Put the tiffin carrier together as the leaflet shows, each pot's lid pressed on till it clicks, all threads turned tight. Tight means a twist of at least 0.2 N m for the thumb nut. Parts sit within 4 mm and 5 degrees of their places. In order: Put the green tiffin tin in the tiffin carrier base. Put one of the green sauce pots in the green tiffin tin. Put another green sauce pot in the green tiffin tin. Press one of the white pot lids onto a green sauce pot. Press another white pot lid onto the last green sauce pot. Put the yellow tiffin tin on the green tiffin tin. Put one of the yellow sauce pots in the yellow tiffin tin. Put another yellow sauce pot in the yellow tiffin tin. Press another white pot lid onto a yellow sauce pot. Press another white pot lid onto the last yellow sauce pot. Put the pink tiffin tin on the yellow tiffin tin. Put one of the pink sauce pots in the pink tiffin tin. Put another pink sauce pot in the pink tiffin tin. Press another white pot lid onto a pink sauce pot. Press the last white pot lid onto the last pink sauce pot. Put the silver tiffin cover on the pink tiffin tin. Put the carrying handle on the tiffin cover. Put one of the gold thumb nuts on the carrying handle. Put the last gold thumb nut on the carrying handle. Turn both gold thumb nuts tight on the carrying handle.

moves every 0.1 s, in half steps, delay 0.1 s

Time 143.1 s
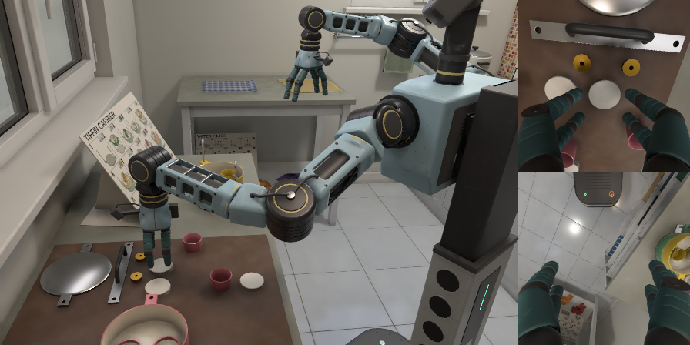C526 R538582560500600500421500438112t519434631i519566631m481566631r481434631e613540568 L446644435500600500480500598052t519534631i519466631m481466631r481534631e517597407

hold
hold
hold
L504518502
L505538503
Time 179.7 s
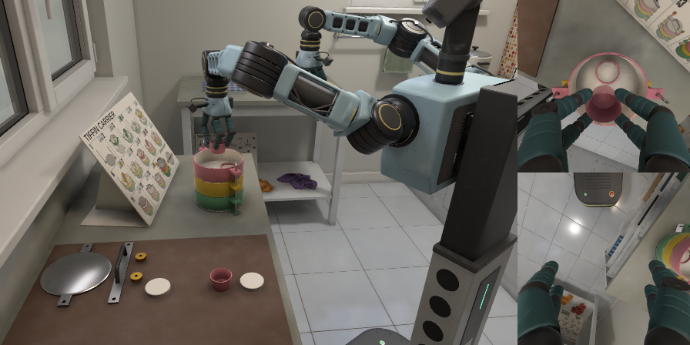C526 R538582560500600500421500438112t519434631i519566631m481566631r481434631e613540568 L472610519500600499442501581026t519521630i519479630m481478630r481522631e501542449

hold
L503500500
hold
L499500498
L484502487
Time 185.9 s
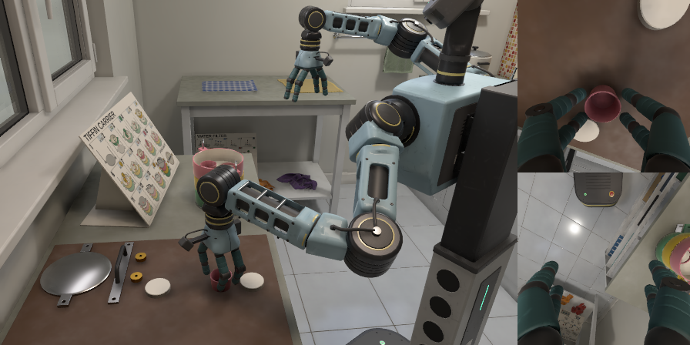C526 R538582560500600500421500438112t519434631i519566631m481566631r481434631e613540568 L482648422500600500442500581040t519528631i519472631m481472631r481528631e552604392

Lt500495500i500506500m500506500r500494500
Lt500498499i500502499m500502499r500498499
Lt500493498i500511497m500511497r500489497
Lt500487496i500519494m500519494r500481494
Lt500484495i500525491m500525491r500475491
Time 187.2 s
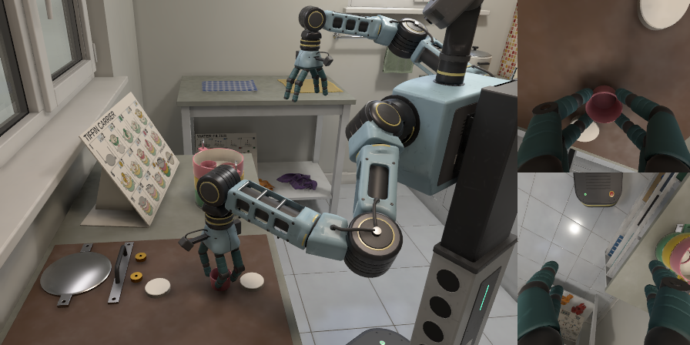C526 R538582560500600500421500438112t519434631i519566631m481566631r481434631e613540568 L482647422500600500442500581027t519522630i519479631m481479631r481522630e552604392

L503446503
L504418523r500488497
L503402547
L505402577t499493498i500513496m500512496r500487496
L506412600
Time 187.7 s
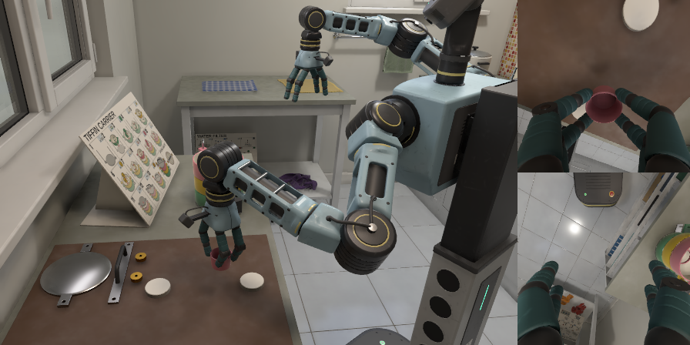C526 R538582560500600500421500438112t519434631i519566631m481566631r481434631e613540568 L482632428499600500442500581027t519522630i519479630m481479630r481522631e545602392

L506426615
L506432623e404458526
L506436625e401446531
L508438627
L508438627
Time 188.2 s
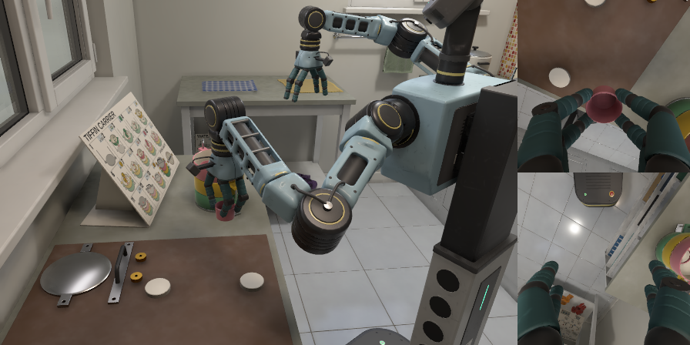C526 R538582560500600500421500438112t519434631i519566631m481566631r481434631e613540568 L483617454500600499442500581027t519522630i519479630m481479630r481522631e525593398

L508438627
L508440627
L507444630
L507456633
L508470637
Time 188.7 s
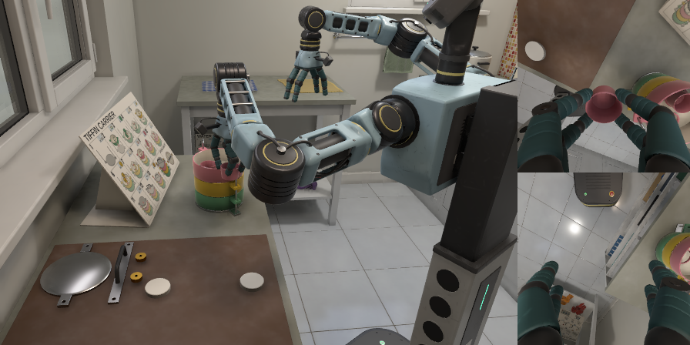C526 R538582560500600500421500438112t519434631i519566631m481566631r481434631e613540568 L484605481500600499442501581027t519522630i519479630m481479630r481522631e507572412

L509484638
L508492640e462408613
L506498641e474412621
L506502641
L508512637
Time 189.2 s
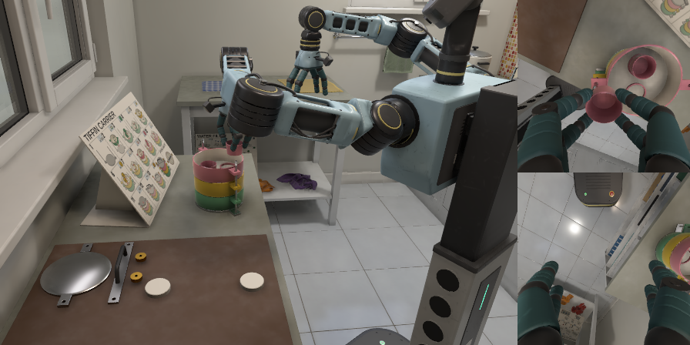C526 R538582560500600500421500438112t519434631i519566631m481566631r481434631e613540568 L485603514500600499442501581027t519522630i519479630m481479630r481522631e499551436

L508524624e504450622
L506538594e505474595
L503544560
L502534527
hold
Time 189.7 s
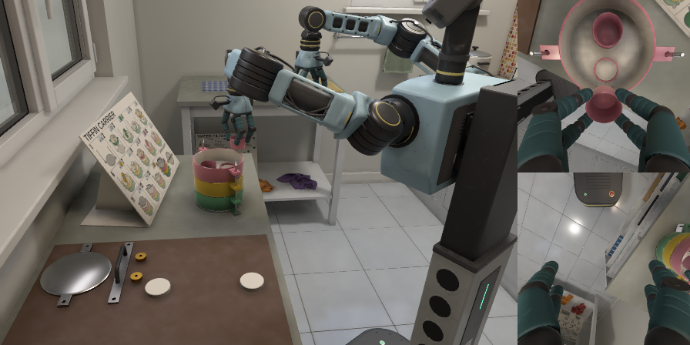C526 R538582560500600500421500438112t519434631i519566631m481566631r481434631e613540568 L486611530500600499442501581027t519522630i519479630m481479630r481522631e499546455

hold
hold
hold
L487502488
L469508476e501496489
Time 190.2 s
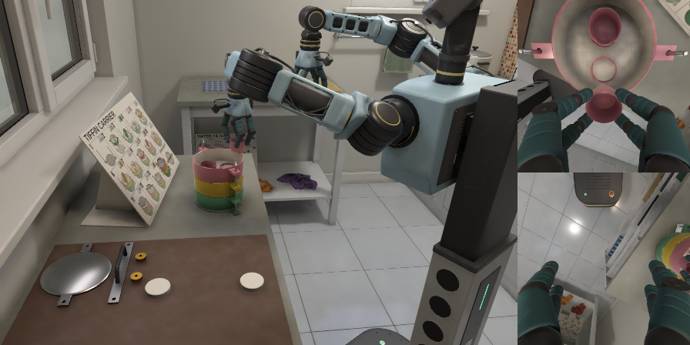C526 R538582560500600500421500438112t519434631i519566631m481566631r481434631e613540568 L484612529500600500442500581027t519522630i519479630m481479630r481522631e499546455

L461526470
L467542473
L482554481e497508503
L492554491e499502511
L500542497
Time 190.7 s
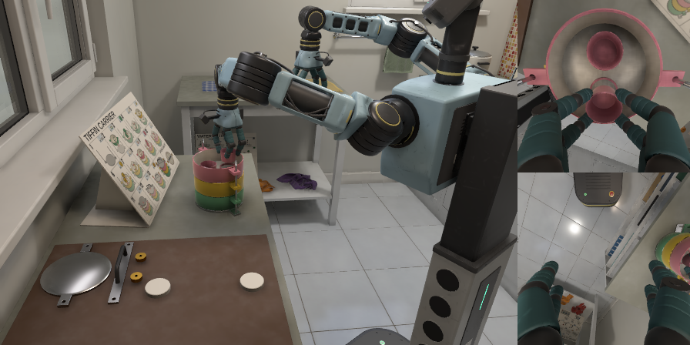C526 R538582560500600500421500438112t519434631i519566631m481566631r481434631e613540568 L479621525500600500442500581027t519522630i519479630m481479630r481522631e499547453

L503528500
L504514499
hold
hold
hold
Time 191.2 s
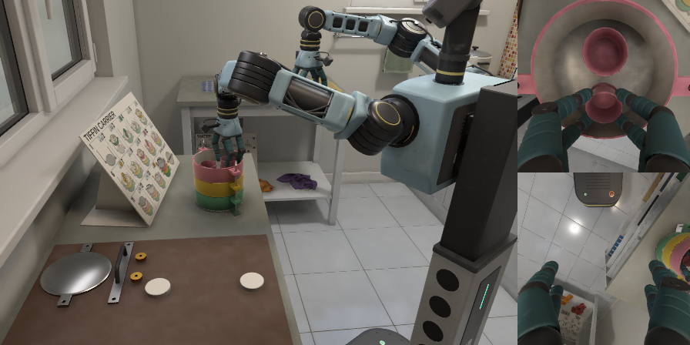C526 R538582560500600500421500438112t519434631i519566631m481566631r481434631e613540568 L479624525500600500442500581027t519522630i519479630m481479630r481522631e499547454

L503498500
Lt500495499i500509498m500509498r500490497
Lt500498499i500503499m500503499r500497499
Lt500501500i500499500m500499500r500501500
Lt500503500i500497500m500497500r500503500
Lt500505500i500495500m500495500r500505500
Lm500496500
hold
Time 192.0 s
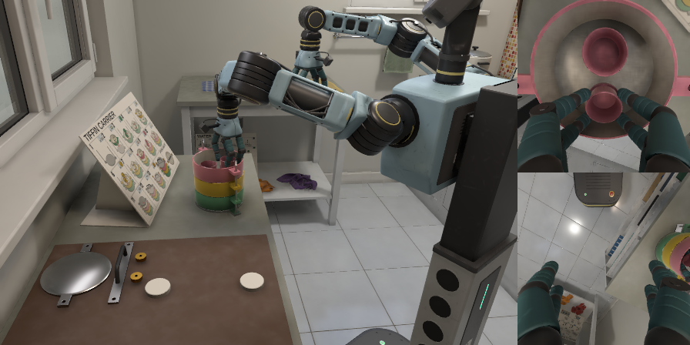C526 R538582560500600500421500438112t519434631i519566631m481566631r481434631e613540568 L479624525500600500442500581038t519527630i519473631m481474631r481527631e499547454

Li500499500r500502500
L503494500t500505500i500495500m500494500r500506500
L503474500t500506500i500494500m500493500r500506500
L505448496t500505500r500507500
L508420478t499503500i500496500
L513408453t499501501r500502500
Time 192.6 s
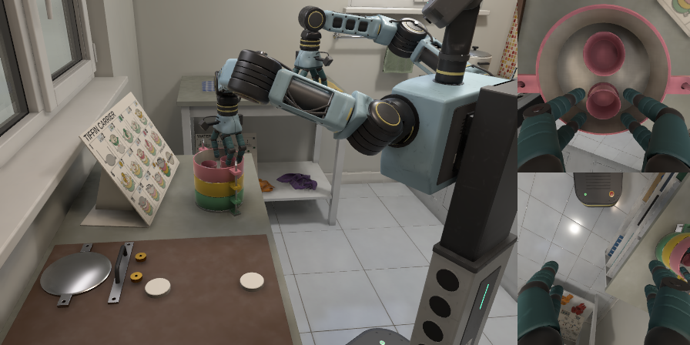C526 R538582560500600500421500438112t519434631i519566631m481566631r481434631e613540568 L479619525500600500442500581049t519533630i519468631m481467631r481533631e500545452

L520420418
L527444389e510524384
L530472371e511556370
L532490364e514590368
L532500364e520624378
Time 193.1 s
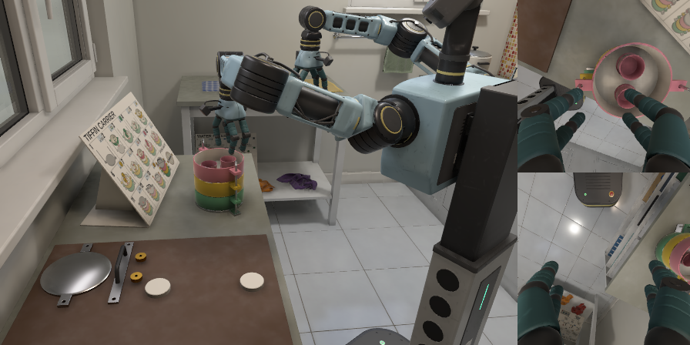C526 R538582559500600500421500438112t519434631i519566631m481566631r481434631e613540568 L483606502499600501442499581051t518534631i519466631m481466631r481534631e502551427

L534506367e527668396
L534520369e541692424
L532534374e559672437
L525546372e581620432
L518552370e597574423
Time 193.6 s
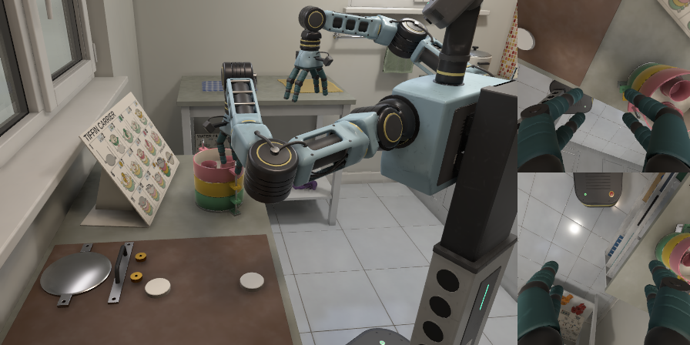C526 R538582560500600500421500438112t519434631i519566631m481566631r481434631e613540568 L488610477500600502442498581051t518534631i519466631m481466631r481534631e512588408

L509556367e607548423
L503556367e612542434
L504556368e614542449
L512556372
L529558376
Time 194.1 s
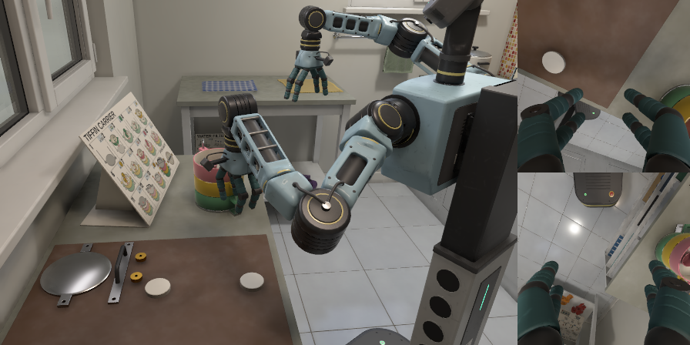C526 R538582560500600500421500438112t519434631i519566631m481566631r481434631e613540568 L490623447500600502442499581051t518534631i519466631m481466631r481534631e537599394

L543560383
L551568397
L550576413e622522496
L538578439e593520505
L523568465
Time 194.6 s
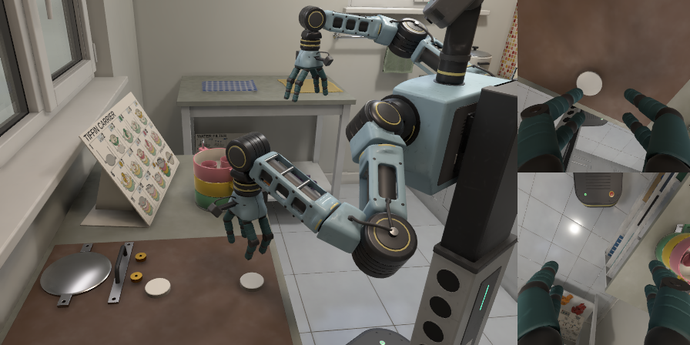C526 R538582560500600500421500438112t519434631i519566631m481566631r481434631e613540568 L498636427500600501442499581051t518534631i519466631m481466631r481534631e563605392

L510544484
hold
hold
hold
hold
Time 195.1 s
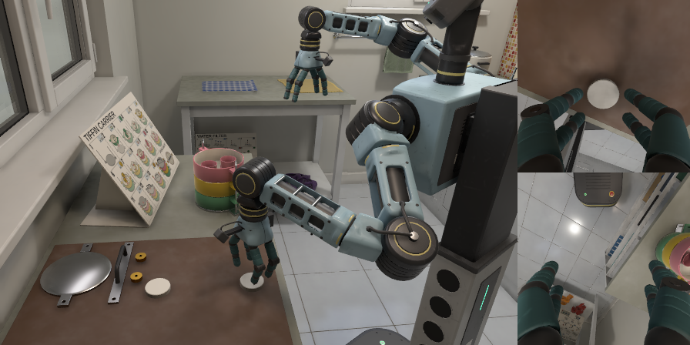C526 R538582560500600500421500438112t519434631i519566631m481566631r481434631e613540568 L499644424500600500442500581051t518534631i519466631m481466631r481534631e567606392

L502518499
L502538499
L502548499
L502542499
L503526500
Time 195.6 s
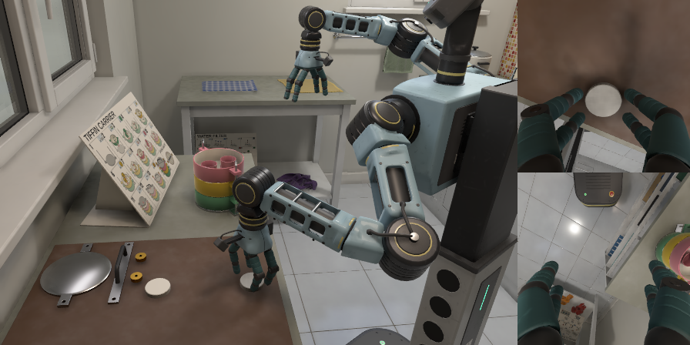C526 R538582560500600500421500438112t519434631i519566631m481566631r481434631e613540568 L499651424500600500442500581051t518534631i519466631m481466631r481534631e568606393

hold
hold
Lt500494500i500506500m500506500r500494500
Lt500488500i500512500m500512500r500488500
Lt500494500i500505500m500505500r500495500
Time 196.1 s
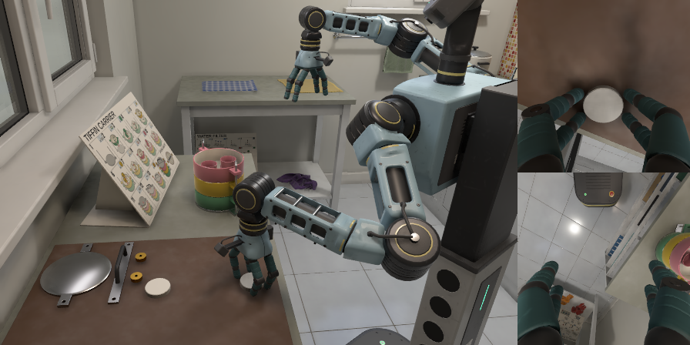C526 R538582560500600500421500438112t519434631i519566631m481566631r481434631e613540568 L499652424500600500442500581039t518527631i519472631m481472631r481528631e569607393

Lt500489497i500516496m500516496r500484496
Lt500480493i500530489m500530489r500471489
Lt500474489i500539481m500540480r500461481
Lr500463482
hold
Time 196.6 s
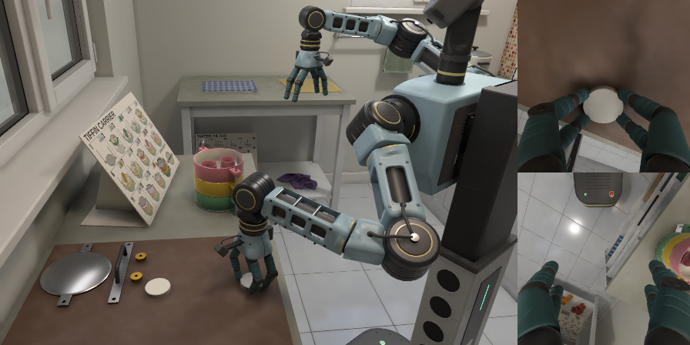C526 R538582560500600500421500438112t519434631i519566631m481566631r481434631e613540568 L499652424500600500442500581034t519524630i519474630m481474630r481524630e568607393

Li500538481m500538481
Lt499477491
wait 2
L503476500
L501450502
L494418515
L484404534
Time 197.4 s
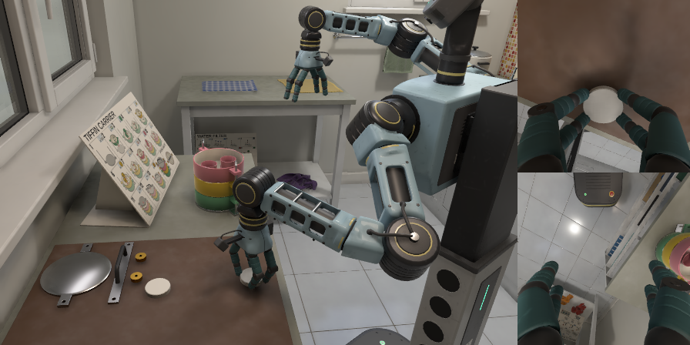C526 R538582560500600500421500438112t519434631i519566631m481566631r481434631e613540568 L499645425500600500442500581034t519524630i519474630m481474630r481524630e567606392

L469404560
L456414579
L455424595e368460504
L462432607e368448511
L479436615
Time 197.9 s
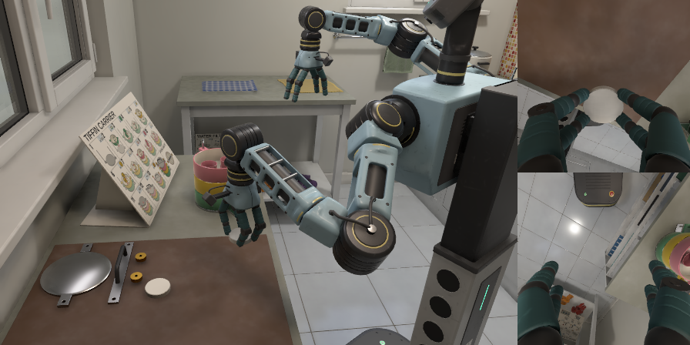C526 R538582560500600500421500438112t519434631i519566631m481566631r481434631e613540568 L490626444500600499442500581034t519524630i519474630m481474630r481524630e542600393

L493438619
L498438619
L497438618
L490438618
L483440619
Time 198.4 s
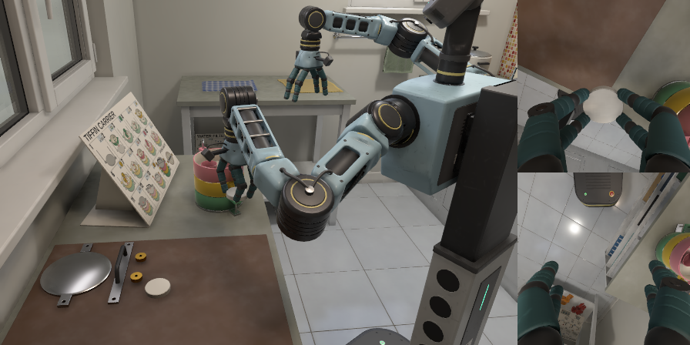C526 R538582560500600500421500438112t519434631i519566631m481566631r481434631e613540568 L488614467500600499442501581034t519524630i519474630m481474630r481524630e518587402

L477450621
L474460624
L471476627
L470488629i501538481m501539481r501464483
L470496629
